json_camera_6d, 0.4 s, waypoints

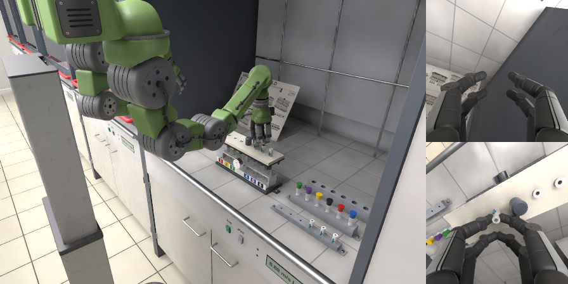R 187 -4 1141, 7 88 46, -21 -44 87, 6, tips 18 -12 146, 18 10 146, -18 4 145, -18 -5 145. L -184 -265 1442, 18 63 76, -91 -18 37, 36, tips 19 26 147, 18 -26 147, -18 -26 147, -18 26 147. Base. Camera 695, -1 -89 -46
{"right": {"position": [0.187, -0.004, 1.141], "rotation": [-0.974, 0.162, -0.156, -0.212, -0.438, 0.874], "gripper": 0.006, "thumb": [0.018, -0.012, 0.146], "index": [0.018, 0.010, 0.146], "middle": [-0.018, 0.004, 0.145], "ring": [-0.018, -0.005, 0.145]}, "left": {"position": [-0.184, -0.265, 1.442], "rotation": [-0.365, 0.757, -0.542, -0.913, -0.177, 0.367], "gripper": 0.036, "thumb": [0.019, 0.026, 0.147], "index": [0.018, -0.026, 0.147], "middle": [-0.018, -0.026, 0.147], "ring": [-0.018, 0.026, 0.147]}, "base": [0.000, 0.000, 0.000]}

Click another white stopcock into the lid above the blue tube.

{"right": {"position": [0.186, 0.010, 1.146], "rotation": [-0.975, 0.160, -0.156, -0.212, -0.436, 0.874], "gripper": 0.000, "thumb": [0.018, 0.014, 0.132], "index": [0.018, -0.027, 0.122], "middle": [-0.018, -0.027, 0.123], "ring": [-0.018, 0.027, 0.123]}, "left": {"position": [-0.184, -0.265, 1.442], "rotation": [-0.365, 0.757, -0.542, -0.913, -0.178, 0.367], "gripper": 0.036, "thumb": [0.019, 0.026, 0.147], "index": [0.018, -0.026, 0.147], "middle": [-0.018, -0.026, 0.147], "ring": [-0.018, 0.026, 0.147]}, "base": [0.000, 0.000, 0.000]}
